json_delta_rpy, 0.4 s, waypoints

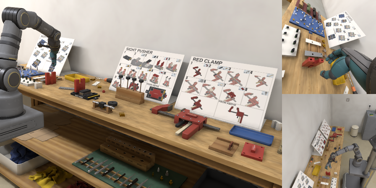R 487 241 134, -1 -1 -100, 67 74 -1, 34, tips 13 16 104, 20 62 106, 6 63 106. Base. Camera -452 -1025 422, 81 52 -28, 56 -83 7

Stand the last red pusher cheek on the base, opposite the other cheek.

{"arm": {"position": {"x": 2.1, "y": 34.9, "z": -5.1}, "rotation": {"roll": 0.2, "pitch": -0.2, "yaw": 19.7}, "thumb": {"thumb_x": 0.1, "thumb_y": -0.3, "thumb_z": 0.0}, "index": {"index_x": 0.0, "index_y": 0.1, "index_z": 0.0}, "middle": {"middle_x": 0.0, "middle_y": 0.1, "middle_z": 0.0}}, "base": {"forward": 0.0, "left": -0.7, "turn_left": 0.0}}
